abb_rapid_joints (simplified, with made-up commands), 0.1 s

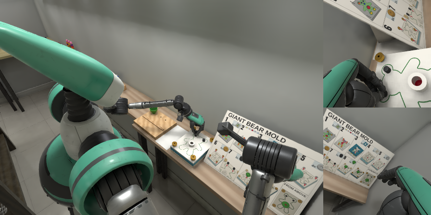R joints 2 66 46 128 78 -106 20, 335 -400 370, 0 0 -100, 100 0 0, 96, tips 15 -12 123, 21 106 124, 4 106 125, -13 107 122, -28 104 102. L joints 45 26 -49 88 48 -63 -2, 539 38 72, 2 0 -100, -71 70 -1, 0, tips 15 -41 124, 23 -49 125, 6 -47 123, -9 -40 62, -21 -39 56. Torso joints 347. Base. Camera -12 -479 810, 42 68 -60, 83 -55 -3
T_ROB_R: MoveAbsJ [2.0,65.7,46.0,127.9,78.3,-106.5,19.9], v10, fine, tool0;
T_ROB_R: g_MoveTo 96.0;
T_ROB_R: Set_thumb [14.9,-12.0,123.1];
T_ROB_R: Set_index [21.1,105.6,124.2];
T_ROB_R: Set_middle [3.9,106.3,125.3];
T_ROB_R: Set_ring [-12.6,106.7,121.6];
T_ROB_R: Set_little [-28.2,104.4,102.2];
T_ROB_L: MoveAbsJ [44.9,25.6,-49.0,88.1,48.3,-63.0,-2.4], v10, fine, tool0;
T_ROB_L: g_MoveTo 0.0;
T_ROB_L: Set_thumb [14.8,-40.8,124.1];
T_ROB_L: Set_index [23.5,-48.9,124.7];
T_ROB_L: Set_middle [5.8,-47.1,123.2];
T_ROB_L: Set_ring [-9.5,-40.1,62.3];
T_ROB_L: Set_little [-20.8,-39.2,56.1];
Set_torso [347.2];
Set_base [0.0,0.0,0.0];

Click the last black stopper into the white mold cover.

T_ROB_R: MoveAbsJ [2.1,66.5,45.1,127.2,78.3,-105.7,20.0], v40, fine, tool0;
T_ROB_L: MoveAbsJ [43.9,24.9,-49.7,85.4,48.1,-61.2,-3.7], v150, fine, tool0;
T_ROB_L: Set_thumb [17.0,-62.1,115.0];
T_ROB_L: Set_index [20.8,-40.7,121.1];
T_ROB_L: Set_middle [5.2,-39.4,119.8];
T_ROB_L: Set_ring [-9.5,-40.1,59.6];
T_ROB_L: Set_little [-20.7,-39.1,54.9];
